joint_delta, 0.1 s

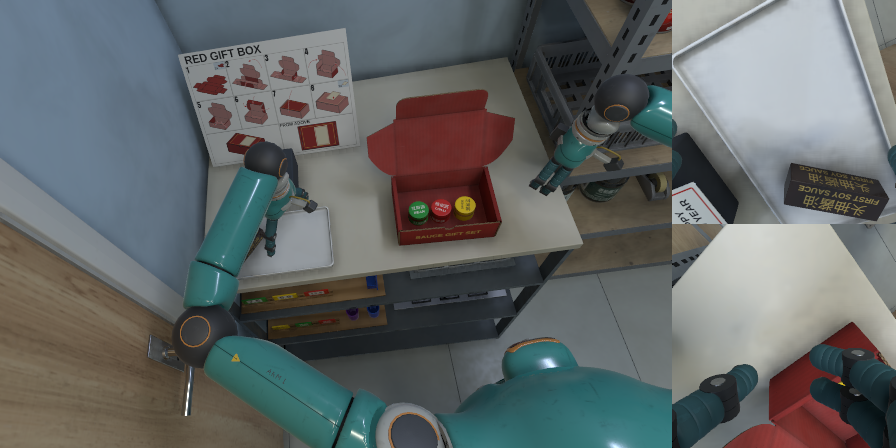R joints 97 56 -59 93 97 -92 -82, 522 -126 144, 8 18 -98, -78 63 5, 32, tips 0 -25 145, 12 24 147, -12 24 147. L joints 84 81 -60 86 91 -94 -3, 520 421 101, 5 7 -100, -88 48 -1, 126, tips 0 75 146, 12 -74 147, -12 -73 147. Torso joints 461. Base. Camera 42 249 929, 48 7 -87, -8 -99 -12

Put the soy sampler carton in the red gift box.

R499499499499500501499501t500500500i500500500m500500500 L495521484471505517425500t500500500i500500500m500501500 B500500500
